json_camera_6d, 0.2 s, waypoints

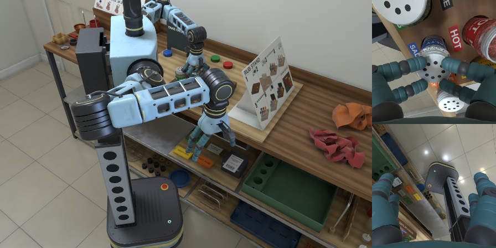R 75 66 900, -2 74 68, -88 31 -36, 112, tips 19 -66 131, 19 66 131, -19 66 131, -19 -66 131. L 46 -234 1492, -1 74 68, 84 -36 41, 16, tips 17 16 107, 19 -16 107, -19 -16 107, -19 15 108. Base. Camera 966, 2 -74 -67
{"right": {"position": [0.075, 0.066, 0.900], "rotation": [0.468, 0.604, -0.646, -0.884, 0.305, -0.355], "gripper": 0.112, "thumb": [0.019, -0.066, 0.131], "index": [0.019, 0.066, 0.131], "middle": [-0.019, 0.066, 0.131], "ring": [-0.019, -0.066, 0.131]}, "left": {"position": [0.046, -0.234, 1.492], "rotation": [-0.547, -0.572, 0.611, 0.837, -0.362, 0.411], "gripper": 0.016, "thumb": [0.017, 0.016, 0.107], "index": [0.019, -0.016, 0.107], "middle": [-0.019, -0.016, 0.107], "ring": [-0.019, 0.015, 0.108]}, "base": [0.000, 0.000, 0.000]}

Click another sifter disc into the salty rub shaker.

{"right": {"position": [0.077, 0.064, 0.901], "rotation": [0.468, 0.603, -0.646, -0.883, 0.304, -0.357], "gripper": 0.112, "thumb": [0.019, -0.066, 0.131], "index": [0.019, 0.066, 0.131], "middle": [-0.019, 0.066, 0.131], "ring": [-0.019, -0.066, 0.131]}, "left": {"position": [0.046, -0.227, 1.499], "rotation": [-0.548, -0.573, 0.610, 0.836, -0.353, 0.420], "gripper": 0.017, "thumb": [0.018, 0.017, 0.111], "index": [0.019, -0.017, 0.110], "middle": [-0.019, -0.017, 0.110], "ring": [-0.019, 0.016, 0.110]}, "base": [0.000, 0.000, 0.000]}
